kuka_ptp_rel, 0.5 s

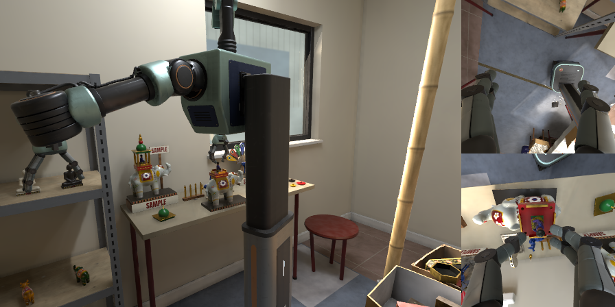R joints -5 44 128 45 -105 -43, 386 -342 270, 12 0 -99, 35 93 5, 37, tips 0 -28 146, 12 27 147, -12 27 147. L joints 1 72 113 -107 97 -68, 406 448 339, 1 -1 -100, 0 -100 1, 126, tips 0 75 145, 12 -74 147, -12 -74 147. Torso joints 887. Base. Camera -504 744 550, 59 -79 -17, -81 -59 -2

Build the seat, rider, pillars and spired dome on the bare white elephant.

R: PTP_REL {A1 1.09, A2 0.62, A3 0.80, A4 0.64, A5 -1.15, A6 1.80}
R: GRIP(35.1)
R: SET_thumb({thumb_x 0.0, thumb_y 2.5, thumb_z 0.0})
R: SET_index({index_x 0.0, index_y -1.9, index_z 0.1})
R: SET_middle({middle_x 0.0, middle_y -2.6, middle_z 0.0})
L: PTP_REL {A1 0.03, A2 -0.07, A3 -0.01, A4 -0.05, A5 0.05, A6 -0.01}
